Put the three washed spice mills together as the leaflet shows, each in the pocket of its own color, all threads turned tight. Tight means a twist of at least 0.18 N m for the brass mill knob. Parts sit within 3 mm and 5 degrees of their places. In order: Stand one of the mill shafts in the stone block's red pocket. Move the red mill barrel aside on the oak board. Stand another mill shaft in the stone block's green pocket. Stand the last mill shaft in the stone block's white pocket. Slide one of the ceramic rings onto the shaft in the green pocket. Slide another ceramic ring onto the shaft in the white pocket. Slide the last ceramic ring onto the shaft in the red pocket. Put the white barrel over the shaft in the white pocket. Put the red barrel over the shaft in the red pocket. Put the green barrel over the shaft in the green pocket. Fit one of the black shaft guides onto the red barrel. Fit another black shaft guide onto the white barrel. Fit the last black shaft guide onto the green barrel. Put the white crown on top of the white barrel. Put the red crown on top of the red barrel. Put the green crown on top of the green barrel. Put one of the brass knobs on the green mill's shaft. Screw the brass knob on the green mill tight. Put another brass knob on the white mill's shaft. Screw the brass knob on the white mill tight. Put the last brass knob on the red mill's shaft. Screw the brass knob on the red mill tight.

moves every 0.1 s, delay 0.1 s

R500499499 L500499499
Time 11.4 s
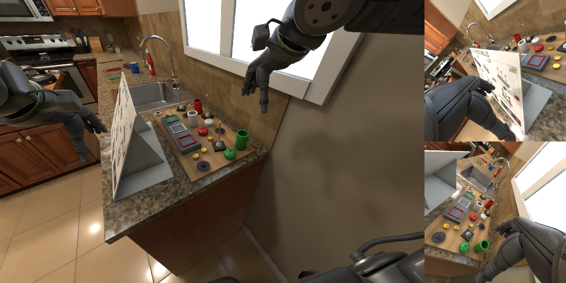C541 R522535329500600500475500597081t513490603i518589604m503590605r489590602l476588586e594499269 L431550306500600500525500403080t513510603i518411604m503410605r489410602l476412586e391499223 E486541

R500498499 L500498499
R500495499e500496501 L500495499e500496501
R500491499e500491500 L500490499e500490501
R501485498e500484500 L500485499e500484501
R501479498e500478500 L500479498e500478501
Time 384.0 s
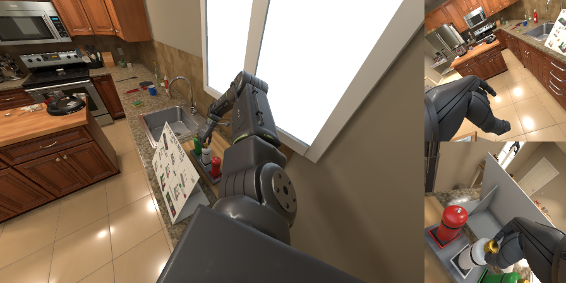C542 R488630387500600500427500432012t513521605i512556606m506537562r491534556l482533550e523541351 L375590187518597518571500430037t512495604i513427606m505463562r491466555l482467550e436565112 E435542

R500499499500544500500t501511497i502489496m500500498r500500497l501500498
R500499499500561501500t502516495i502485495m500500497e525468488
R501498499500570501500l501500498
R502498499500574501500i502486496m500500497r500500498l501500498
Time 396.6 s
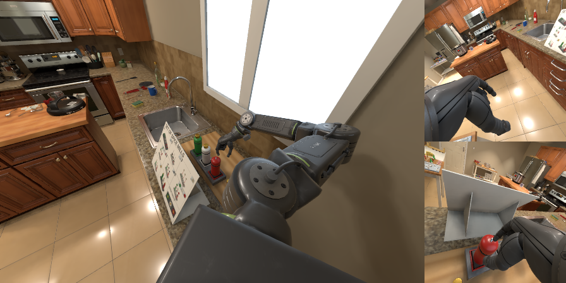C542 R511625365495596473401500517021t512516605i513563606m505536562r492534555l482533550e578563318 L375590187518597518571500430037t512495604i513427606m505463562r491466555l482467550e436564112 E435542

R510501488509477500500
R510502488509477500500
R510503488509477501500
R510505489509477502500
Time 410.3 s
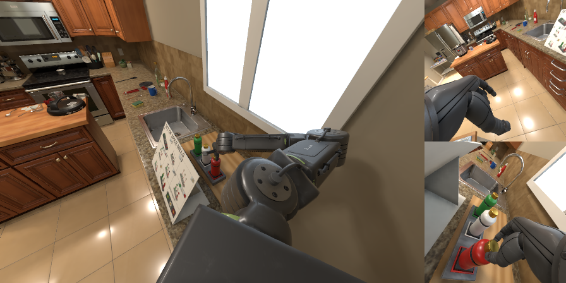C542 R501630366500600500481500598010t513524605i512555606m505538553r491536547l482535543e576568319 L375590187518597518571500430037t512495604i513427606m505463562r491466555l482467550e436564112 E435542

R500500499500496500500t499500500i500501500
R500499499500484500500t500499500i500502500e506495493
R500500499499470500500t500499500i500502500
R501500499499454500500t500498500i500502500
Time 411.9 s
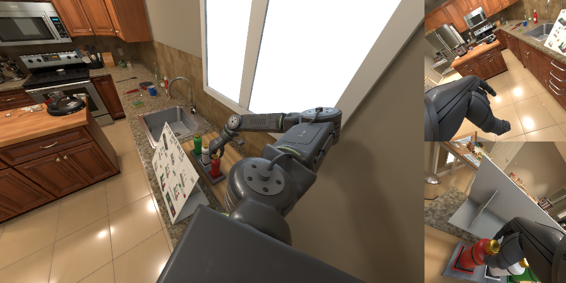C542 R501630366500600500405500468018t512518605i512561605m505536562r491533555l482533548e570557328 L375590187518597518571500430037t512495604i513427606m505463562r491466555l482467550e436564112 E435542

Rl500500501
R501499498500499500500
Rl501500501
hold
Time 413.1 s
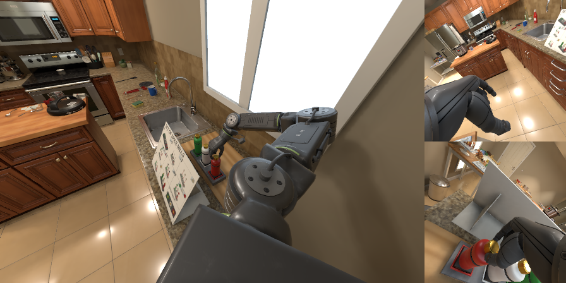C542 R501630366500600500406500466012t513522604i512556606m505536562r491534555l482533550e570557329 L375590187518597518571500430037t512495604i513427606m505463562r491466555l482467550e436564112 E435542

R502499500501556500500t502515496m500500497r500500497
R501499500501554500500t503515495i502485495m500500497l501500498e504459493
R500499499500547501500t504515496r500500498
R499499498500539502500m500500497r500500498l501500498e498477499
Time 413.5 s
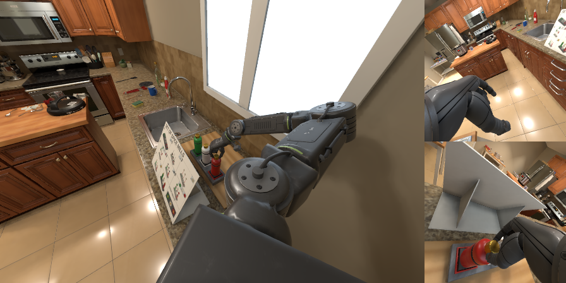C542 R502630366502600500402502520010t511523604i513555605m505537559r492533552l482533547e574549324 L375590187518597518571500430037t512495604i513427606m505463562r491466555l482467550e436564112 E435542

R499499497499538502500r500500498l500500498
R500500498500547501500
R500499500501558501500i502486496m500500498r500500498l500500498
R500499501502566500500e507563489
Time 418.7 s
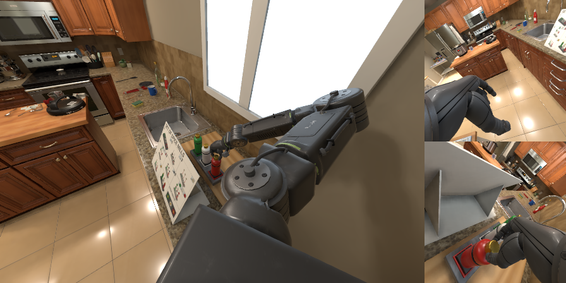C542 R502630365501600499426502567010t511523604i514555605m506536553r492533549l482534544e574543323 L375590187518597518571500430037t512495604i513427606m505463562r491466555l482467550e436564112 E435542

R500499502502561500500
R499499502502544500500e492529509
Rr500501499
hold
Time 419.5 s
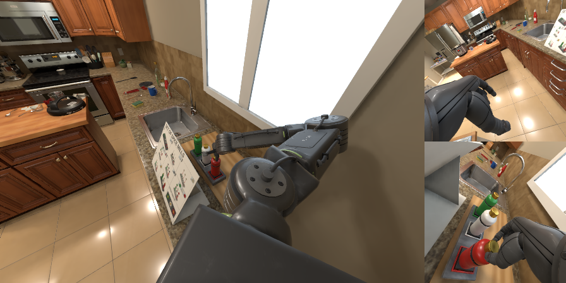C542 R501630366500600500481500598010t513523604i513555605m506537553r491535547l482535543e575560323 L375590187518597518571500430037t512495604i513427606m505463562r491466555l482467550e436564112 E435542

R501499499500483500500t500499500i501500500r500499500
R501499499500469500500t500499500i501501500r500499500
R501499499499452500500t500498500i501501500
R502499499499444501500t499498500i500501500
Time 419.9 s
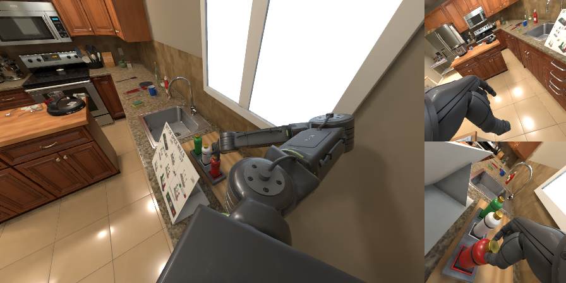C542 R501630365501600500461501592013t514521604i513558606m506537553r492534547l482535543e576557322 L375590187518597518571500430037t512495604i513427606m505463562r491466555l482467550e436564112 E435542

R501498500500451501500t499497500i500501500
R500498501501465502500t500498500e487463511
R499499502501477502500i500501499
R500500500501483501500e488480509
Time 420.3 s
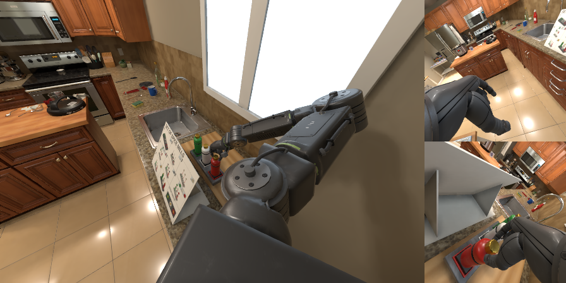C542 R501630365501600499421501562017t513519604i513559606m506537553r492534547l482535543e574543323 L375590187518597518571500430037t512495604i513427606m505463562r491466555l482467550e436564112 E435542

R501499499500485501500m500500501r500500501l500499501
R502498500501486500500m500499505r500498502l500500502e465460521
R502498504502487500500m500498506r500499505l500499503
R500500502501486500500m500500505r500500504e441454529
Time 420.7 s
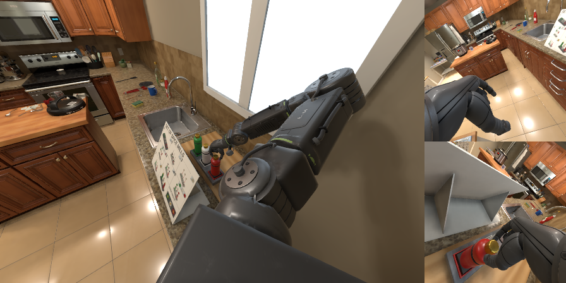C542 R502629365500600500412500547017t513519604i513560605m506537556r492533549l482535544e568534328 L375590187518597518571500430037t512495604i513427606m505463562r491466555l482467550e436564112 E435542

R499502499500484500500m500500503
R499502497499474500500t499500500i499500500m500501503r500501503l500500501
R500501496499461500500r500500502l500500501
R501501496499449500500m500500502l500500501
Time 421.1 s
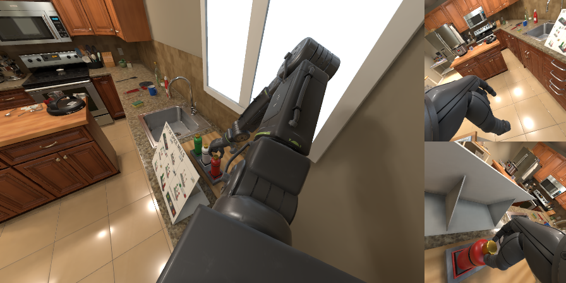C542 R501629366500600502404499528017t513519604i513560605m506536560r492534553l482534546e551521336 L375590187518597518571500430037t512495604i513427606m505463562r491466555l482467550e436564112 E435542

R502502496498440499500r500500501l500500501
R503502497498444499500r500500501l500500501
R504501497498462499500l501499503
R504500498499481499500l501499502
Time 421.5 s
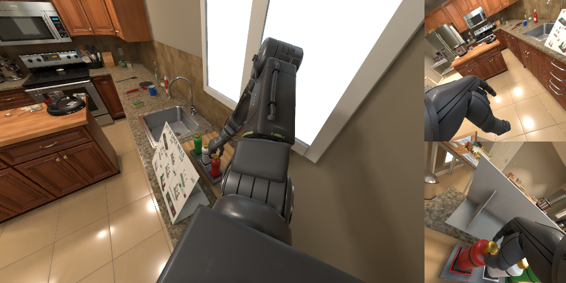C542 R501630366500600500405500468017t512519604i512560605m506536562r492534555l481534548e535521342 L375590187518597518571500430037t512495604i513427606m505463562r491466555l482467550e436564112 E435542

hold
hold
hold
R500500499500501500500t500502500
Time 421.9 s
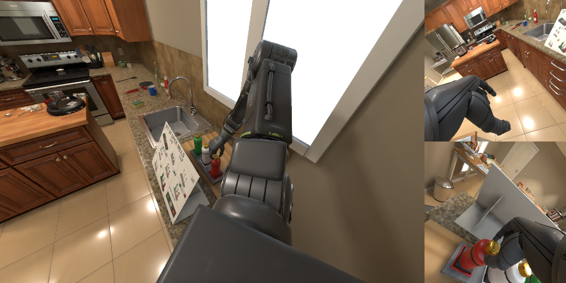C542 R502630365500600500409500459017t512519604i512560605m506536562r492534555l482533550e532522344 L375590187518597518571500430037t512495604i513427606m505463562r491466555l482467550e436564112 E435542

R500500499500502501500t500505500i500497500
R500500499500504501500
R501500499501507501500t500504500i500496500
R501500499501519500500t500499500i500496500
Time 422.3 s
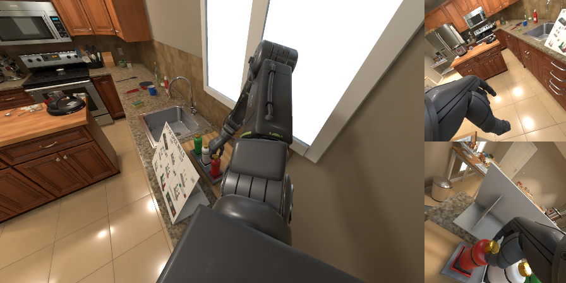C542 R502630365500600500408500461013t512522605i512558605m506536562r492534555l482533550e533522343 L375590187518597518571500430037t512495604i513427606m505463562r491466555l482467550e436564112 E435542

R501499499500532500500t501503499i501498500
R500499500500547500500t501510497i501493498m500500499r500500499l500500499
R501499500500555500500t502516495i502488496m500500497r500500497l500500498
R502499499500548500500t502515496i502487496
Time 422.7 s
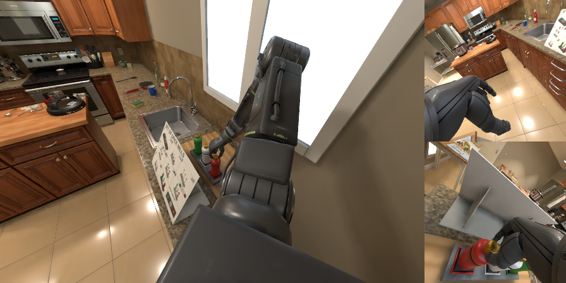C542 R501630366499600501400499496010t512523604i513556605m506536561r492534555l482533549e538520341 L375590187518597518571500430037t512495604i513427606m505463562r491466555l482467550e436564112 E435542

R502500497499534500500t502515496m500500497l501500498e536505485
R502499497499522500500m500500497r500500498l501501498
R501499499500517500500t502509498i500492498r500500498e529512488
R501498498499514500500t502505499i499496499m500500497r500500498l500500498e540521483
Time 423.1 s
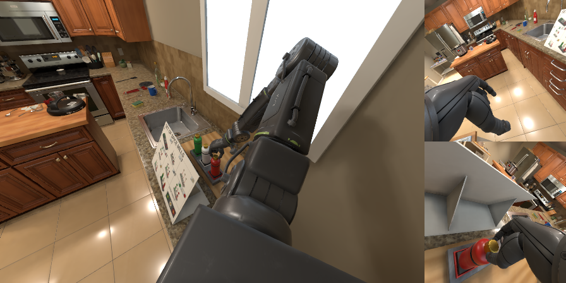C542 R501630366500600500406500535009t512524604i514556605m506536557r492534552l483534546e550521336 L375590187518597518571500430037t512495604i513427606m505463562r491466555l482467550e436564112 E435542

R501499497499513500500t503505499i500496499r500500498l500500498e551535477
R501499497499513500500m500501498r500501498e552543474
R500500499500514500500l500501499
R499499500501515500500e531537481
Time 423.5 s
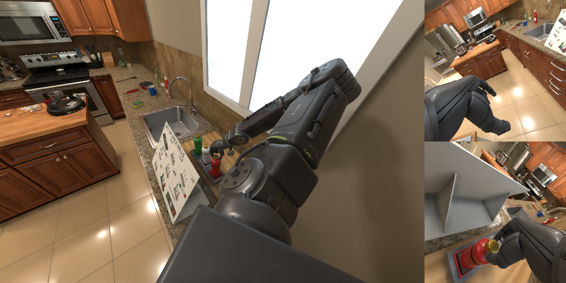C542 R502630365500600499413500548011t512524604i513557605m506537555r492534549l482534544e564530330 L375590187518597518571500430037t512495604i513427606m505463562r491466555l482467550e436564112 E435542

R499500500500525500500
R499500500500540500500e525551480
R499500500500555500500
R499499500501564500500t502507499i500493499r499501499
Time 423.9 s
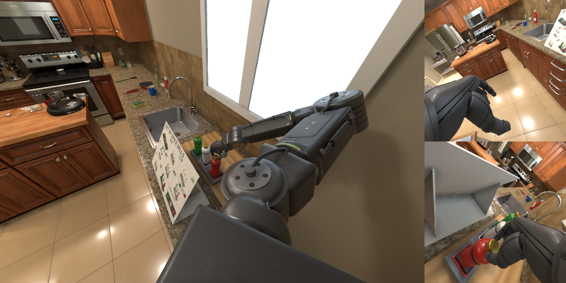C542 R502630365501600499431501572011t512524604i513557605m506537554r492535549l482534544e574544323 L375590187518597518571500430037t512495604i513427606m505463562r491466555l482467550e436564112 E435542

R499497501502555501500t502509498i501491498m500500499l500500499
R499497501502535501500t502510498i501490498
Rt503511497i502488497r500501499
Rt503512496i502488496l500501499
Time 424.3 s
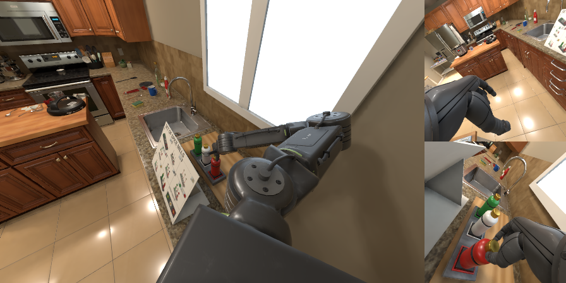C542 R501630365499600500478500598010t513524604i513556605m506537553r491535548l482535543e575557323 L375590187518597518571500430037t512495604i513427606m505463562r491466555l482467550e436564112 E435542

Rt502514496i502486496
hold
Rt501510498i501490498
R501499499500499499500t500503499i500497499
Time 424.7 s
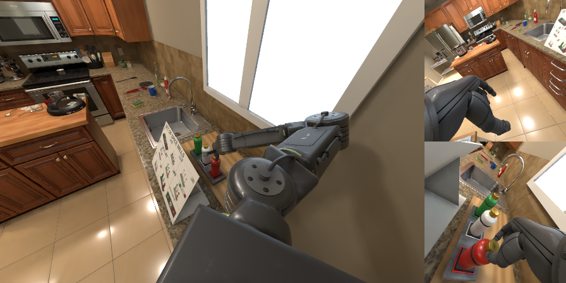C542 R501630365499600500481500598010t513524604i513556605m506537553r491536547l482535543e574557324 L375590187518597518571500430037t512495604i513427606m505463562r491466555l482467550e436564112 E435542

R501499500500495499500t500499500i500501500
R501499500500482499500t500499500i500501500
R501499499500467500500t500498500i500502500e510484489
R502499499499451500500
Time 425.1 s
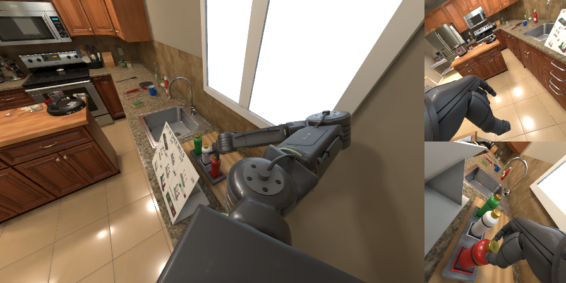C542 R501630365501600500471500596013t513522605i513558605m506537553r491536547l482535543e575557323 L375590187518597518571500430037t512495604i513427606m505463562r491466555l482467550e436564112 E435542

R502499499499444500500
R501498500500450501500e490455508
R500498501501462502500i501500500
R499499501501471502500e480466515
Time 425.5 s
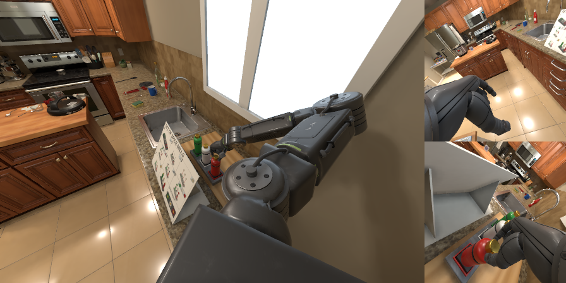C542 R502630365502600499425502566015t513521604i513560605m506537553r491536547l482535543e574545323 L375590187518597518571500430037t512495604i513427606m505463562r491466555l482467550e436564112 E435542

R501499501501476501500e474465518
R502500502501479500500t501498500i500499500m500499503r500500501l500499501e490489508
R501499502501478500500t500498500i499500500m500500505r500500503l501497503
R500500501500468500500m500500505l501498503
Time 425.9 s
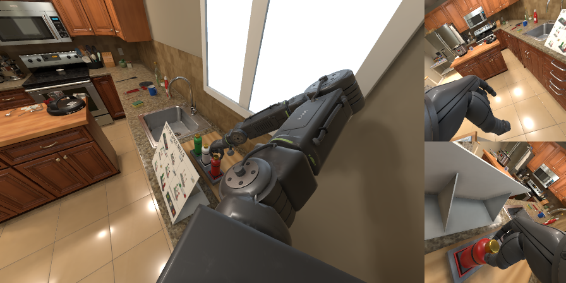C542 R502630366501600500410501543015t513520604i513559605m506537555r491536548l482535543e569535327 L375590187518597518571500430037t512495604i513427606m505463562r491466555l482467550e436564112 E435542

R500499498500455501500m500500504r500498504l501498503
R499499497499443502500t500499500m499500503r500499503l500500504e503548504
R498498497499436502500l500500503
R498498499499445502500r500500502
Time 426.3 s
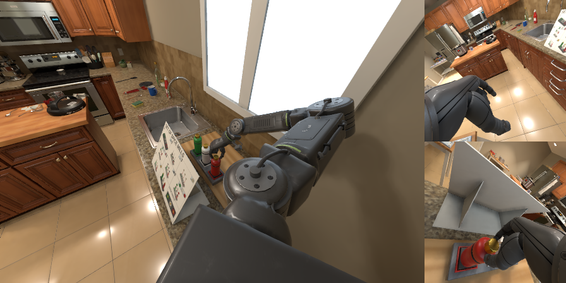C542 R502630366501600500400501497017t513519604i513560605m505537560r492535552l482533548e573549325 L375590187518597518571500430037t512495604i513427606m505463562r491466555l482467550e436564112 E435542

R498498500500464501500m500500501
Rm500500501l500500501
Rm500500501r500500501
Rm500500501
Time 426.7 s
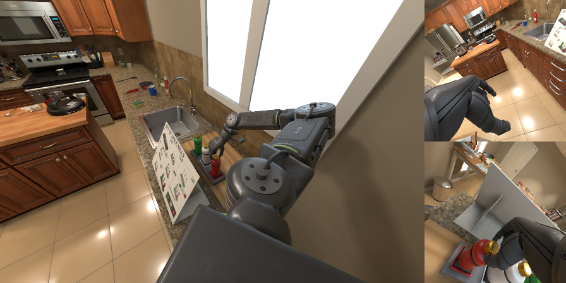C542 R501630365500600500409500459017t513519604i513560605m505537561r492535554l482533549e569554330 L375590187518597518571500430037t512495604i513427606m505463562r491466555l482467550e436564112 E435542

Rm500500501
Rt500503500i500496500m500500501r500499501
R501500499500502500500t500505500i500495500l501500501
R500500499500503500500i500495500
